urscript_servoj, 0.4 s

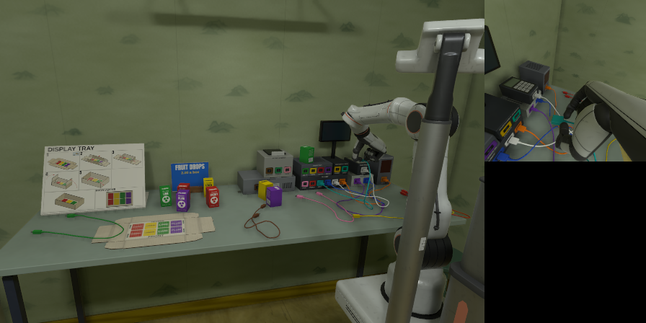R joints 5 2 99 -62 74 89, 634 -179 1012, 38 -2 -93, -5 -100 0, 3, tips 25 49 155, 25 82 157, 9 64 89, -15 61 79, -31 60 72. Torso joints 344. Base. Camera -563 670 1391, 94 -21 -27, -21 -98 1
servoj([0.0869, 0.0429, 1.7202, -1.0855, 1.2863, 1.5585])
rq_move(249)
set_thumb([0.025, 0.049, 0.155])
set_index([0.025, 0.082, 0.157])
set_middle([0.009, 0.064, 0.089])
set_ring([-0.015, 0.061, 0.079])
set_little([-0.031, 0.060, 0.072])
set_torso([0.344])
set_base([0.000, 0.000, 0.0000])

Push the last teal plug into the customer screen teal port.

servoj([0.0961, 0.2217, 1.6743, -1.1036, 1.1214, 1.7525])
rq_move(255)
set_thumb([0.030, 0.075, 0.141])
set_index([0.031, 0.058, 0.141])
set_ring([-0.015, 0.062, 0.079])
set_base([0.000, 0.000, -0.0001])
